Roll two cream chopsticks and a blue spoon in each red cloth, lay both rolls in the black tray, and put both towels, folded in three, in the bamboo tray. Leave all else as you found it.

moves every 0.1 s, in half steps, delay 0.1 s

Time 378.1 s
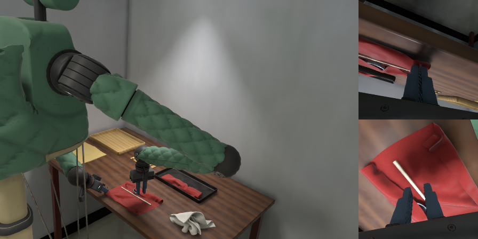C520 R474724577500600500411500454020e552623490 L429731586548568555419510558002e324666650

R497492479500530500500
R497492479500530500500
R497494479500530500500
R498496479499532498500
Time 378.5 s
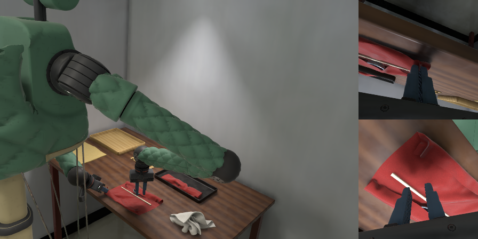C520 R474722572499600500403500475023e551625484 L429731586548568555419510558002e324666650

R497496481500532500500
R496496482500530500500
R496498482500530500500
R496498484500532500500e496506482
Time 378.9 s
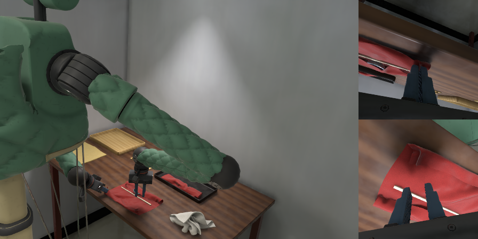C520 R474722568500600500400500499023e550627477 L429731586548568555419510558002e324666650

R496500482500532500500e495506485
R496502482499530498503
R496502484499530498500
R496504484500532500500
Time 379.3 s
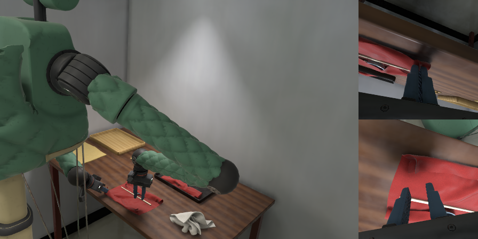C520 R473723564500600500403500523026e548628472 L429731586548568555419510558002e324666650

R496506482502530499500
R496506482502530499500
R496508482500530500500
R495510485500530500500
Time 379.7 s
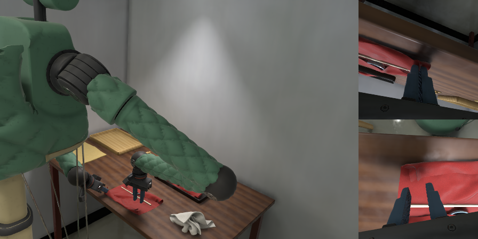C520 R473724561500600500411500545026e546631467 L429731586548568555419510558002e324666650

R496510487500528500500e492508488
R496510487500524500500e495506489
R497508490500520500500e494506492
R496504493500514500500
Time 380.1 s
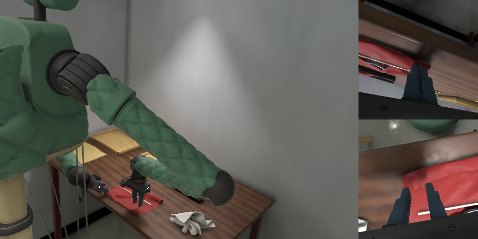C520 R472727558500600500422500562026e544633463 L429731586548568555419510558002e324666650

R498500496500508500500
hold
R497498499
hold
hold
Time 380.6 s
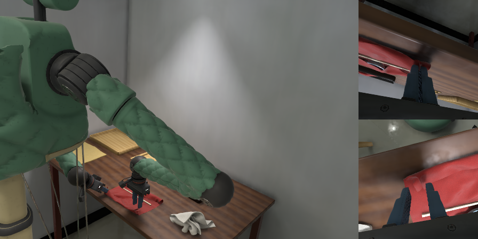C520 R472728557500600500425500566026e543634461 L429731586548568555419510558002e324666650

R498502501
R496506502
R496512500
R496516500
R496518502
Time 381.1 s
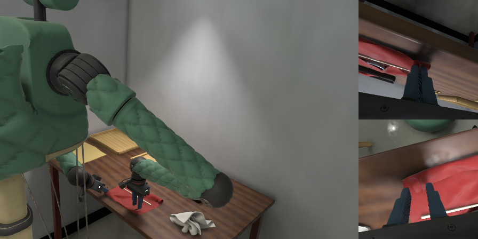C520 R472730557500600500425500566026e543635461 L429731586548568555419510558002e324666650

R496516502
R494514501
R494514501
R496510502
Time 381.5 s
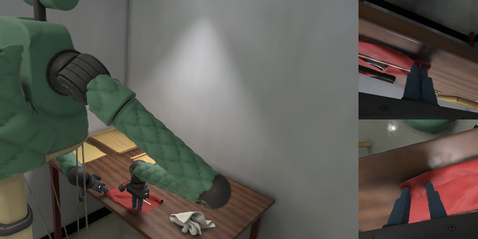C520 R472734557500600500425500566026e541636462 L429731586548568555419510558002e324666650

R498506501
hold
hold
hold
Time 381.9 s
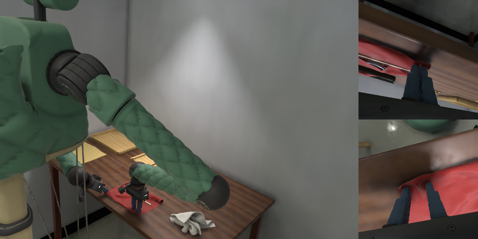C520 R472736558500600500425500566026e541637462 L429731586548568555419510558002e324666650

hold
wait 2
R497498499499500498493
R496498502
R495498503
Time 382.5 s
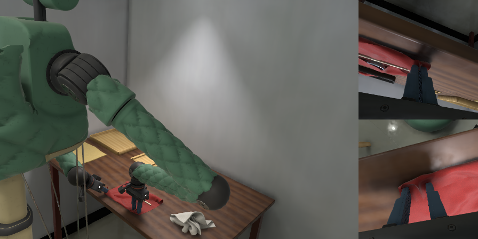C520 R472736558500600500425500566026e541638463 L429731586548568555419510558002e324666650

R495498503500500500493
hold
R496496502502500499496
hold
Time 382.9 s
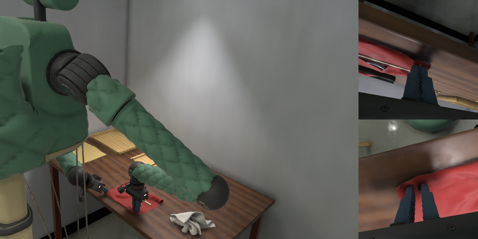C520 R471736558500600500425500566012e541638463 L429731586548568555419510558002e324666650

R496498500500500500497
hold
hold
hold
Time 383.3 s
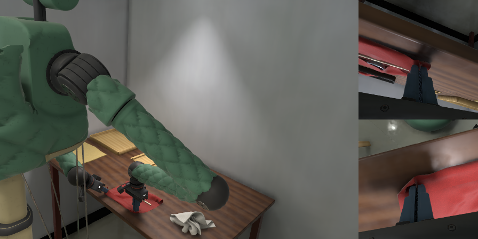C520 R471736558500600500425500566002e540638463 L429731586548568555419510558002e324666650

R499492498500500500497
R501488497
R501484497
R501480497500500500504
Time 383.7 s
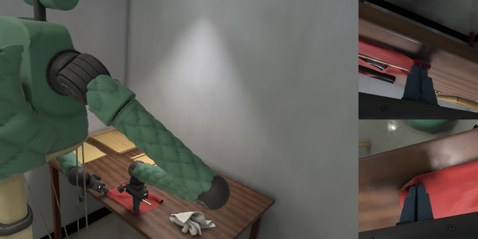C520 R471734558500600500425500566002e541638463 L429731586548568555419510558002e324666650

R501480497e509488505
R501484497
R499486498
R499488498
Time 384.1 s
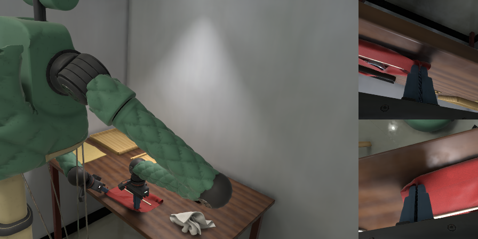C520 R472731558500600500425499566002e542635462 L429731586548568555419510558002e324666650

hold
hold
hold
hold
R503488501 L500488504497500504500
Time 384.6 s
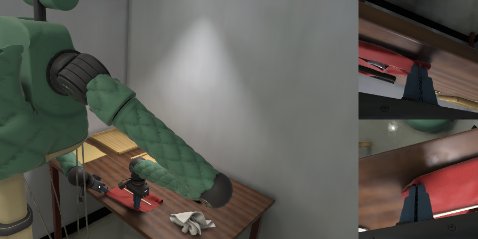C520 R472730558500600500425499566002e542635462 L429731586548568555419510558002e324666650

R504478503499502498500 L503476510493502508500
R506470504499504498500 L508466516490502512500e510478529
R510464506499506498500 L512462519487502515500e516476532
R512462510500506500500 L514460524486502516500e514474533
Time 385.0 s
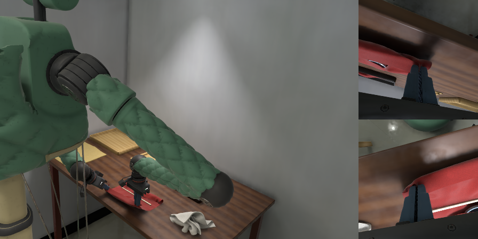C520 R472726558500600500426500567002e543634462 L430727588546573551420509559002e325664653

R512464512500506500500 L515462526486502516500e513474531
R513464513 L517464525485500514500e515474530
R518464518 L518464527485500514500
R520468522 L521464530487500513500
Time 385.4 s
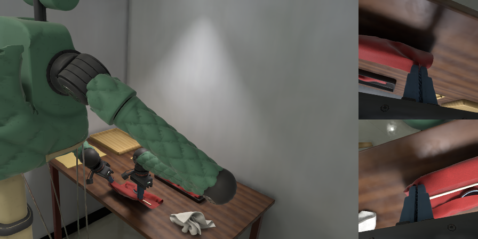C520 R475718561499600501428499570002e545631462 L435719593537583542420506559002e328658660

R520472523 L523468533487500513500
R521478525 L523474533487498513500
R525482528 L523480533485498514500e522474527
R525486528 L524486535485500514500e523472529
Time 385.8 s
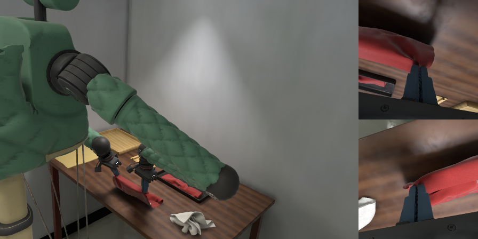C520 R480713567499600501428499570002e547628464 L440713599529590533419505558002e331654665

R526490530 L528490538485500514500e521474525
R527492531 L528492538485500514500e522478522
R529492532 L528492538485500514500e523480520
R528498531 L528496538486500512500e522482518
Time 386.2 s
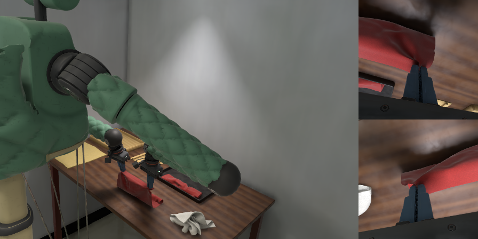C520 R486711573499600501428499570002e549627468 L447711607519596522419503558002e336649670

R529502532499500498500 L527500536486498512500
R528510535e503500534 L527510536487498511500
R529518532 L525518537489500510500
R529524532 L525522537489500510500
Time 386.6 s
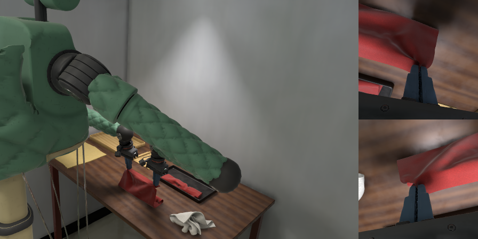C520 R492712581499600501428499570002e550626473 L454712615511599512418502557002e340646672

R527526531 L523524533489500510500
R526526530 L520526532493500508500
R526530530 L522530531495500507500
R524532526 L521532530494500505500e529500499
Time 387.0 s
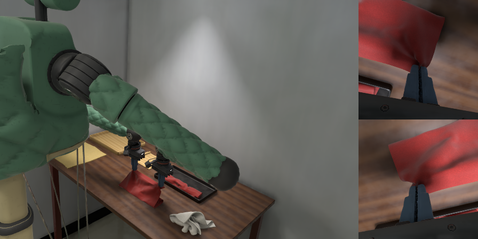C520 R499718588499600500428499570002e549628477 L460718622504600504418501557002e344646672

R524534526 L520534531494500505500e527500500
R520532523 L516534528e522504496
R518528518 L513532522e521506492
R513522513 L508524516
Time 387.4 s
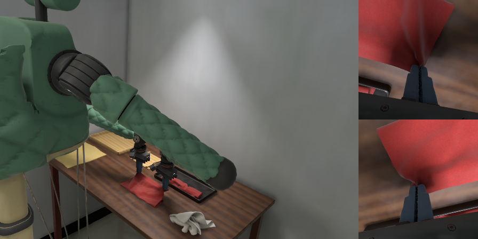C520 R504726594499600500428499570002e548631482 L465725628500600500418500557002e349646672

R509516509 L504516512
R504506504 L499508507
hold
L496500500
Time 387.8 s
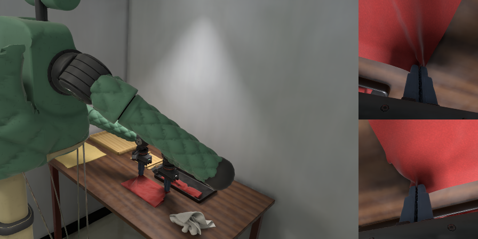C520 R506729596499600501428499570002e547632484 L467729630500600500418500557002e350647671

hold
hold
hold
R503502501 L498500505
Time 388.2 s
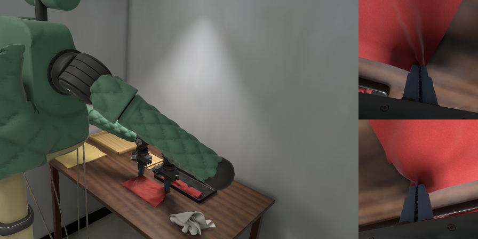C520 R506729596500600501428499570002e547632484 L467730630500600500418500557002e350647670

R506504504 L502504508
R508508507 L505508511
R509512509 L506510513
R509512509 L504512512
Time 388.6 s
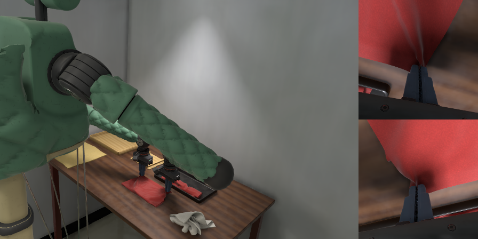C520 R508731598499600501428499570002e546633485 L469731632500600500418500557002e351647670

R508512507 L503512510
R504510504 L499510507
R501508502 L498506505
Re501500515
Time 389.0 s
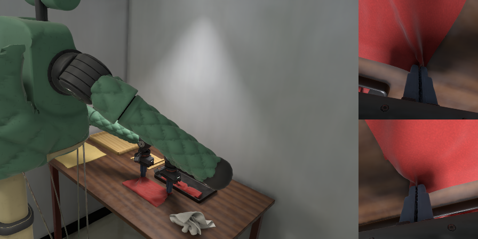C520 R509734600499600501428499570002e546634487 L470734634500600500418500557002e353648670

L496500502
hold
hold
R501496497499500498510 L496496500500500500510
R501494497499500498511 L496494500500500500511
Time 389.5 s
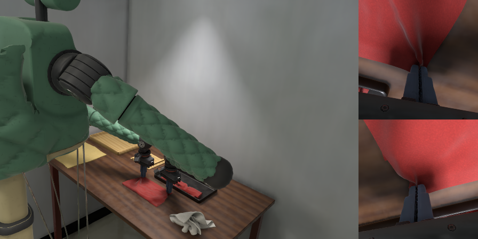C520 R509734600500600501428499570002e546634487 L471734634500600500418500557002e353648669

hold
R499494498500500500518 L496494500500500500507
R497492499 L497492499
hold
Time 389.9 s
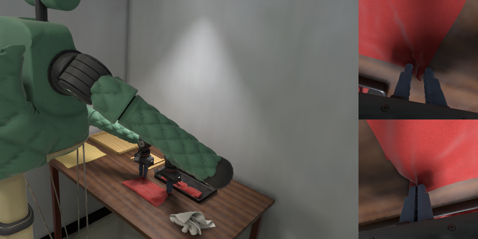C520 R509733599500600501428499570004e546633487 L470734634500600500418500557020e352648670

hold
hold
R498496501
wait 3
R494476496499496498504 L494474496502506499503
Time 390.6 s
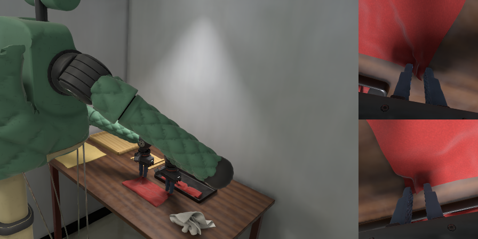C520 R509733599500600501428499570020e546633487 L470733634500600500418500557020e352648670

R492454493499490498509 L492454493502512499508
R488452490500482500500 L488454490500518500500e507476519
R487466487500476500512 L487466487498522501512
R487474487500472500500 L489474487500526500500
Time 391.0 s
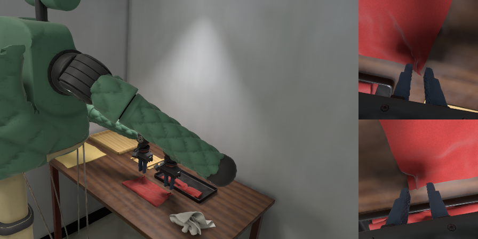C520 R508725598500600500422500562033e548630486 L469725632500600500425500566020e352645673

R487480487498470501504 L488482486500530500516
R486484489498470501500 L488484486500530500500
R486486489500470500504 L488486486500530500504
R485488487500470500500e508484507 L490486485500530500500
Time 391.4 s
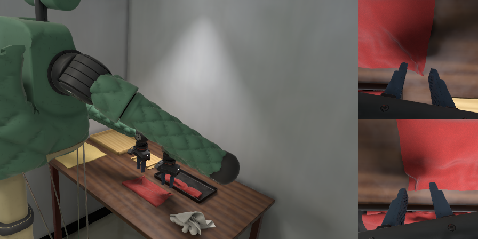C520 R505722595500600500410500543041e550627485 L467722629500600500441500581041e352641675

R485488487500470500503 L490488485500530500504
R488490488500470500500 L490490485500530500500
R487492487500470500504 L490492485500530500504
R486492489500472500500 L490494485500530500500e516486510
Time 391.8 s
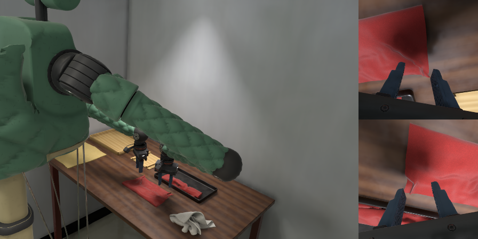C520 R503720592500600500402500520048e552623484 L465720626501600500462500592049e352638677

R486494489500472500504 L490494485500530500504
R486496489500470500500 L490494485500530500500
R486496489500470500504 L489496483500530500503
R484496490499470498500e504490513 L491498482500528500500
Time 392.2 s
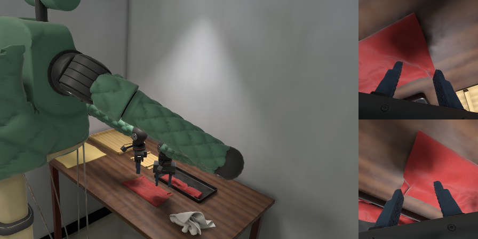C520 R500719590500600500400500498056e553622484 L463719623501600500484500599056e354636679

R483498488499472498503e505490515 L492498484498528501503
R484498490500472500500 L490498485500530500500
R483498488500472500503 L489498483500530500504
R484498490500472500500 L491498482500530500500
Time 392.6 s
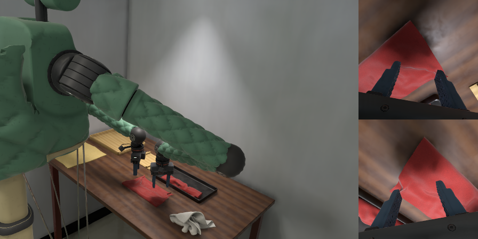C520 R497719588500600500403500476062e554619485 L462719619500600500507500600063e355634680

R484500490500472500504 L491500482500530500503
R484500490500472500500 L489502483500530500500
R484500490500472500503 L492502484500530500503e518486505
R482502491500472500500 L492502484500530500500
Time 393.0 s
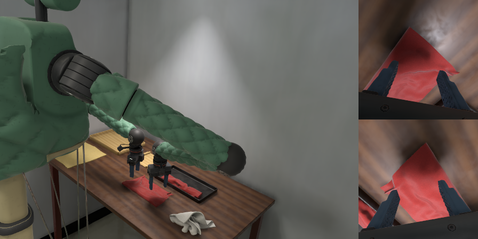C520 R494720586500600500411500455069e555618485 L460720615500600500530500595069e357632681

R483504493500472500503 L491502482500530500504
R482504491500472500500 L488504481500530500500
R482504491500474500503 L491504482500528500500
R482506491500474500500 L492506484500528500500
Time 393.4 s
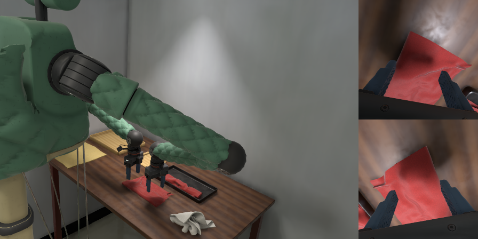C520 R491721584500600500422500437075e555618487 L459721611500600500551500586073e360630682

R486504494500478500500 L493506486500524500504
R488504495499484498500 L494504487500518500500
R491502495499488498500e502496517 L495502489500512500500
R495500498500492500500 L497500495500508500500
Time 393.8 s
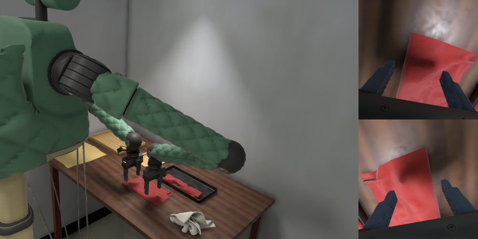C520 R488723583500600500433500426075e555618488 L458723608500600500564500577077e362629682

L497498499
hold
hold
R497502499500500500503 L498502501
R498508501500500500504 L499508503500500500503
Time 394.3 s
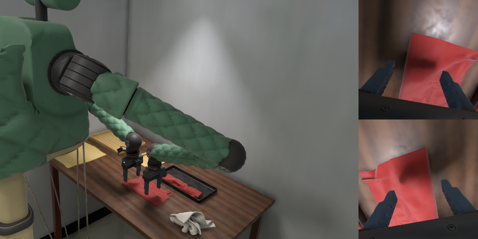C520 R488723583500600500434500425075e555617489 L458723608500600500566500575077e363629682

R499514503 L499514503
R500516504500500500506 L501516502500500500504
R500516504 L501518502
R499518503 L499518503
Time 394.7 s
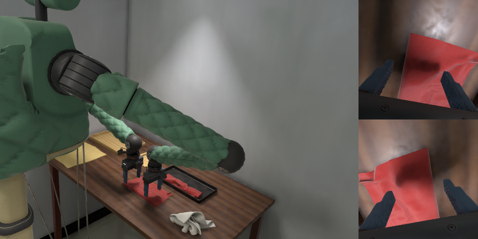C520 R488726583499600500434500425082e554618490 L458726609500600500566500575081e363630681

R498518501 L499520503e507504496
R498518501 L499518503e507504496
R498518501 L498516501e504506496
R497518499499500498503 L497518499e504508496
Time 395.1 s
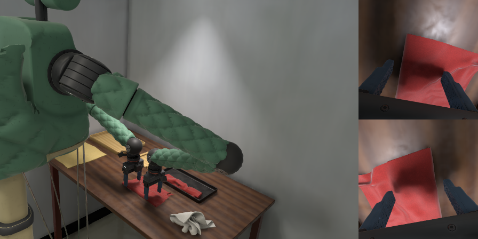C520 R489731584499600500434500425082e553620491 L459731609500600500566500575081e364632680

R497516499 L497518499
R498514501 L497514499
R498510501 L497510499
R497506499 L497506499
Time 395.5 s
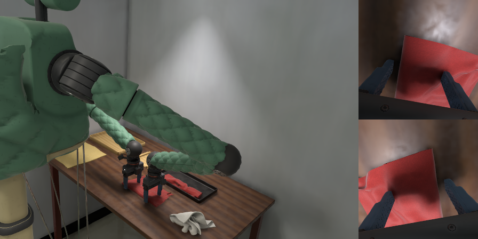C520 R489735584500600500434500425085e552623492 L458735609500600500566500575081e364634679

R497502499 L497502499
hold
L497498499
hold
R497498499500500500497 L497498499499500498497
hold
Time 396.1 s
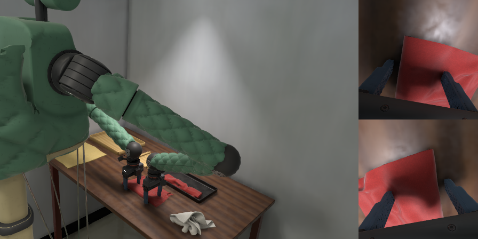C520 R489736584500600500434500425085e552623492 L458736609500600500566500575081e364634678

R495498498 L497498499500500500497
R494498496500500500497 L496498497
R494498496 L496498497500500500497
R496498496500500500497 L496498497
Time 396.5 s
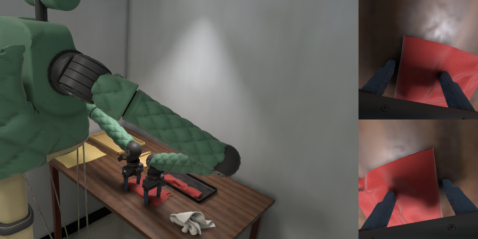C520 R488736584500600500434500425079e552623492 L458736609500600500566500575075e364634678

L495498498500500500497
R495498498500500500497 L495498498
R494498496 L496498497500500500497
R494498496500500500497 L496496497
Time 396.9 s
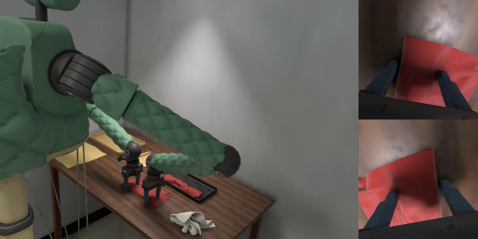C520 R488736583500600500434500425073e552624491 L458736609500600500566500575069e364635678

R496498496 L496496497500500500497
R496498496500500500497 L496498497
L496498497500500500497
R495498498500500500497
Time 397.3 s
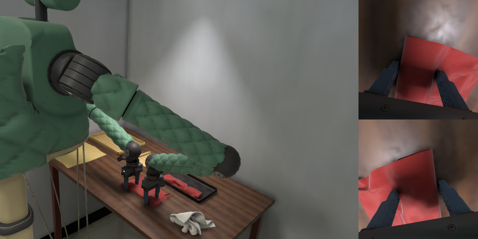C520 R487736582500600500434500425067e552624491 L458736608500600500566500575063e364635678

L497498499500500500497
R497498499500500500497
L497498499500500500497
R497498499500500500497
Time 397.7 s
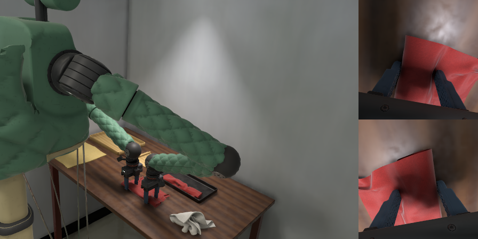C520 R487736582500600500434500425061e552624491 L457736608500600500566500575057e364635678

L497498499499500498497
R497498499500500500497
L496498500500500500497
R497498499499500498497
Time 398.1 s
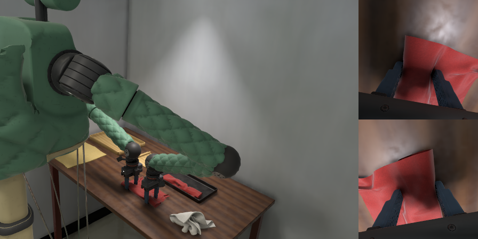C520 R487736582499600500434500425055e552624490 L457736608500600499566500575051e363635678

L498498501500500500497
R497498499500500500497
L497498499500500500497
R497498499500500500497
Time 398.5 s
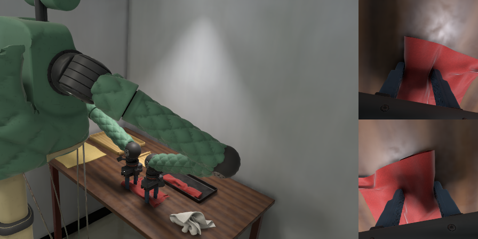C520 R487736582500600500434500425049e552624491 L457736608500600499566500575045e363635678

L497498499500500500497
R498498501500500500497
L497498499500500500497
R497498499500500500497
